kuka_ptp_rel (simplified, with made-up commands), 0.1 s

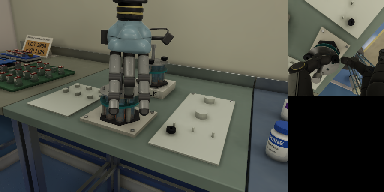R joints 12 83 -32 116 117 36 25, 381 -321 94, 0 0 -100, -96 -28 0, 26, tips 0 -26 158, 30 124 158, 0 23 160, -30 124 157. Torso joints 953. Camera -119 -462 295, 91 18 -37, 21 -98 4

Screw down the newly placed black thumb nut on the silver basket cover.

PTP_REL {A1 0.10, A2 -0.08, A3 0.08, A4 -0.06, A5 -0.19, A6 -0.10, A7 0.26}
GRIP(21.9)
SET_thumb({thumb_x 0.0, thumb_y 2.9, thumb_z -0.7})
SET_index({index_x 0.0, index_y 1.0, index_z -1.0})
SET_middle({middle_x 0.0, middle_y -2.9, middle_z -0.8})
